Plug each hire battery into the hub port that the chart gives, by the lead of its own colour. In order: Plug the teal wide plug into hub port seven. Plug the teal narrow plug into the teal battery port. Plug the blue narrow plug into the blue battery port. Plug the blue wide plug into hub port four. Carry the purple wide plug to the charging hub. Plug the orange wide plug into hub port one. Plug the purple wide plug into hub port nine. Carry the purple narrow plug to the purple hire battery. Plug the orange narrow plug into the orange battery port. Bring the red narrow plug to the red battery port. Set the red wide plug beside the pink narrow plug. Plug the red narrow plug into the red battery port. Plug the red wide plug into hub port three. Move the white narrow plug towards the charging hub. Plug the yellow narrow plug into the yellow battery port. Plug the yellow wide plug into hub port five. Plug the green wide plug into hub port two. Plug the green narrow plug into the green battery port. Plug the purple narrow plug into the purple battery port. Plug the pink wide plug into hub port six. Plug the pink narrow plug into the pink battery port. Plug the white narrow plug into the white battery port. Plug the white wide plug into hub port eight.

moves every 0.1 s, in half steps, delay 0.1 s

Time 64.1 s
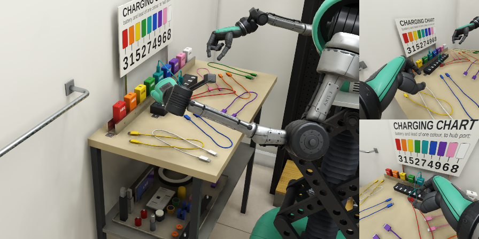C530 R540647619468578446406482529011t515529625i515566626m506544574r490540566l478539559e659633655 L504648528518579559553542427014t515474625i515433625m506456575r490460566l478461559e585643472

hold
R506502504504496500500i500498500
R512504508510492498500
R524506513516486497500
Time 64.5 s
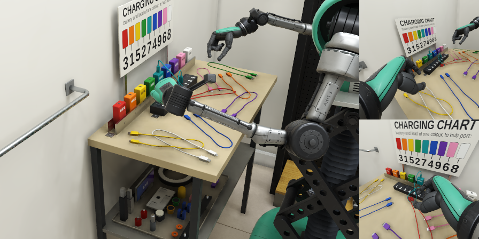C530 R540648620470579447405482527011t515529625i515565626m506544574r490540566l478539559e659632656 L504648528518579559553542427014t515474625i515433625m506456575r490460566l478461559e585643472

R535510519523482496500
R542512520529478496500
R545512521531478495500
R544510524530478493500
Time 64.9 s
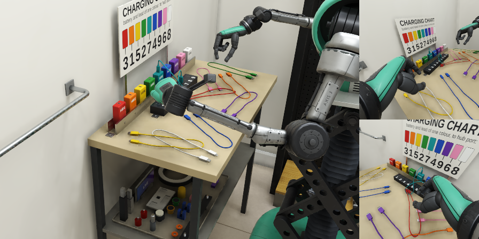C530 R548650624479589459402481511010t515529625i515564626m506544574r490541566l478539559e663626661 L504648528518579559553542427014t515474625i515433625m506456575r490460566l478461559e585643472

R544512524530476493500
R541512523531476495500
R539514524529476496500
R530514528529476500500
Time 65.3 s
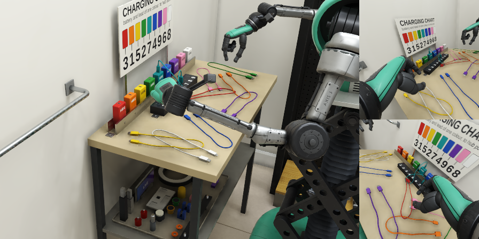C530 R558653630488596477402485490010t515529625i515564626m506544574r490541566l478539559e668617666 L504648528518579559553542427014t515474625i515433625m506456575r490460566l478461559e585643472

R519512533529476502500
R508512538528476505500
R501514541529476506500
R499514542528476509500
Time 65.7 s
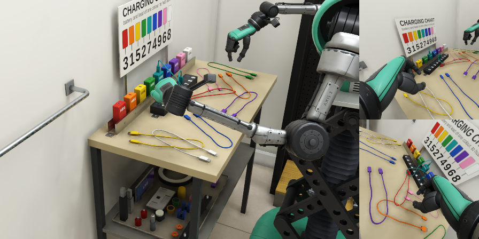C530 R561656638488599496405487470010t515529625i515564626m506544574r490541566l478539559e671611668 L504648528518579559553542427014t515474625i515433625m506456575r490460566l478461559e585643472

R499514542528476509500
R499514542528476509500
R499514542528476509500
R497516546529476511500
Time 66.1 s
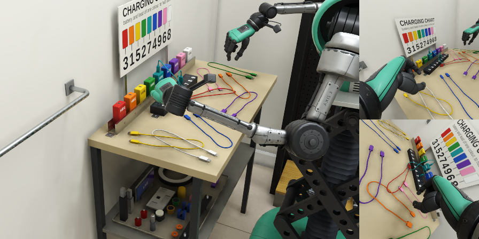C530 R561659646482598511412489453010t515529625i515564626m506544574r490541566l478539559e672609669 L504648528518579559553542427014t515474625i515433625m506456575r490460566l478461559e585643472

R491516548527476512500
R479516551526476514500
R468514556524474518500
R461514559522474519500
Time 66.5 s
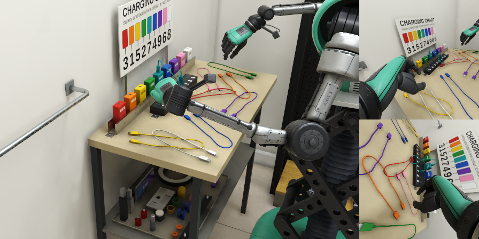C530 R558662657470592526423493437010t515529625i515564626m506544574r490541566l478539559e672608669 L504648528518579559553542427014t515474625i515433625m506456575r490460566l478461559e585643472

R458514563523474521500
R457516564521474521500
R457516564521474521500
R457516564523474521500
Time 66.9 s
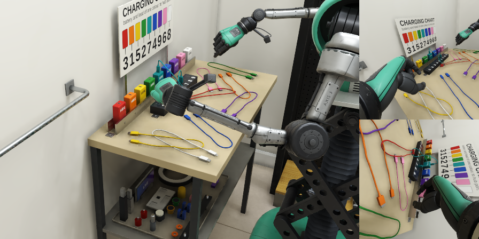C530 R548665672450580532439494421010t515529625i515564626m506544574r490541566l478539559e667613668 L504648528518579559553542427014t515474625i515433625m506456575r490460566l478461559e585643472

R458516563523476521500
R463522554520478520500
R473530541516482517500
R483540525512486512500
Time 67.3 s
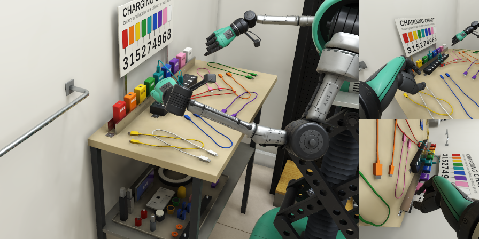C530 R539669684434567533454498411010t515529625i515564626m506544574r490541566l478539559e658622664 L504648528518579559553542427014t515474625i515433625m506456575r490460566l478461559e585643472

R494546511508492507500
R499536503504496505500
R500524500503498503500
R500512500
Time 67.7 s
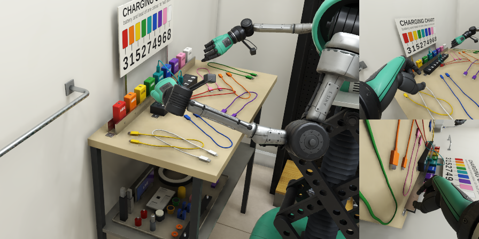C530 R537677687429562532459500409010t515529625i515564626m506544574r490541566l478539559e652628660 L504648528518579559553542427014t515474625i515433625m506456575r490460566l478461559e585643472

hold
hold
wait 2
R500506500
R501516502
